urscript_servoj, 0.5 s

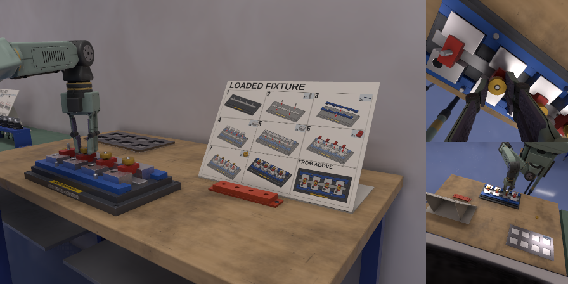R joints 100 111 -68 125 -60 95 -8, 523 -177 959, -1 0 -100, 62 -78 0, 28. Torso joints 597. Base. Camera 95 -1038 1164, 72 66 -22, 67 -74 -2
servoj([1.7423, 1.9396, -1.1818, 2.1813, -1.0468, 1.6621, -0.1339])
rq_move(196)
set_torso([0.597])
set_base([0.000, 0.000, 0.0000])

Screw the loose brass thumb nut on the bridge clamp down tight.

servoj([1.7485, 1.9548, -1.1882, 2.1797, -1.0385, 1.6429, 0.9715])
rq_move(255)
set_base([0.000, 0.000, -0.0001])
